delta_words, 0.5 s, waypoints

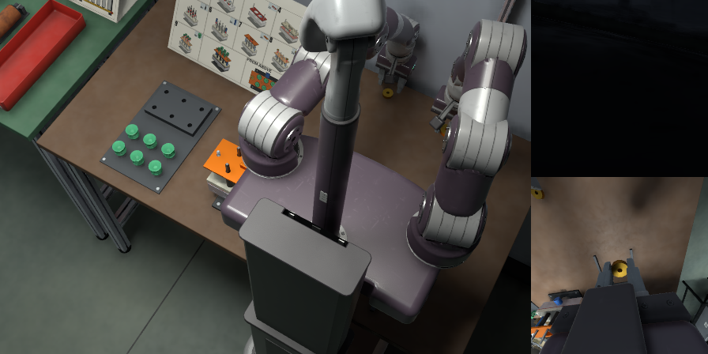R 388 1355 826, 0 100 -1, 86 0 -51, 27. L 303 1527 1083, 0 100 0, 86 0 -51, 46. Base. Camera 1573, -3 89 46, 100 3 0

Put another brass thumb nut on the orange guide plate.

R right 0 close 27 L left 5 down 8 near 8 B500500500
